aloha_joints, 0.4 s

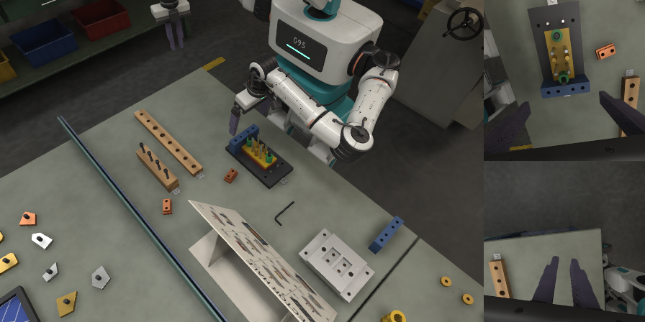R joints 98 90 -75 115 100 -110 -48, 331 -441 193, 1 0 -100, -97 26 -1, 22. L joints 89 24 -75 112 95 -92 -1, 369 6 156, 0 -20 -98, 100 0 0, 128. Torso joints 361. Base. Camera 893 542 983, -39 -42 -82, -74 67 1
[1.548, 0.418, -1.301, 1.956, 1.653, -1.613, -0.024, 1.00, 1.703, 1.564, -1.305, 2.002, 1.746, -1.922, -0.839, 0.17, 0.361, 0.000, 0.000, 0.000]

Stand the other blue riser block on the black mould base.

[1.551, 0.758, -1.237, 2.196, 1.768, -1.674, -0.106, 1.00, 1.705, 1.563, -1.303, 2.001, 1.747, -1.925, -0.839, 0.17, 0.360, 0.000, 0.000, 0.000]
